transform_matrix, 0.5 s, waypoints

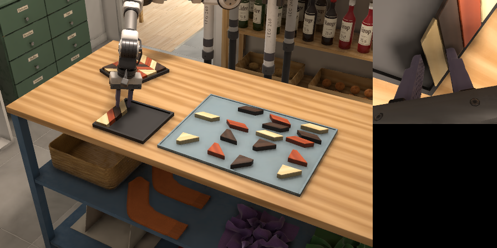R 831 -129 36, 12 -13 -98, 70 -69 18, 31. Base. Camera 2050 880 1009, -71 -43 -56, -51 86 -2
matrix: 0.706 0.698 0.121 0.831 0.709 -0.693 -0.131 -0.129 -0.007 0.178 -0.984 0.036; gripper: 0.031
base: 0.000 0.000 0.000

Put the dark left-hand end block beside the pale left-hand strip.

matrix: 0.706 0.698 0.121 0.831 0.708 -0.693 -0.131 -0.124 -0.007 0.178 -0.984 0.058
